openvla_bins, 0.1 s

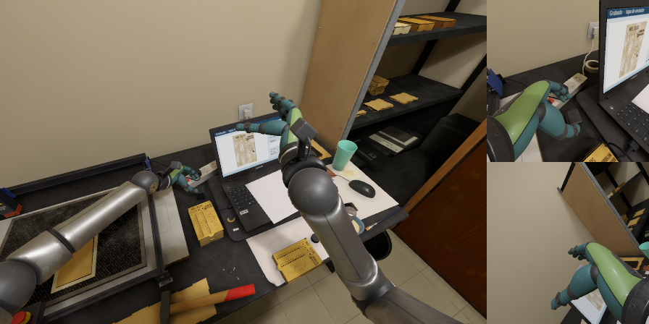R 34 -112 453, -71 -41 57, 66 -66 36, 96, tips 15 -12 123, 21 106 124, 4 106 125, -13 107 122, -28 104 102. L -193 83 801, 57 51 65, 21 67 -71, 58, tips 15 -10 124, 23 -83 126, 6 -83 125, -10 -40 66, -21 -39 59. Camera 697, 0 -73 -68

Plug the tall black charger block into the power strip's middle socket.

128 128 128 128 128 128 255 128 128 128 128 128 128 128 128 128 128 128 128 128 128 128 130 131 132 128 132 132 153 128 128 128 128 128 128 128 128 128 128 128 128 128 128 128
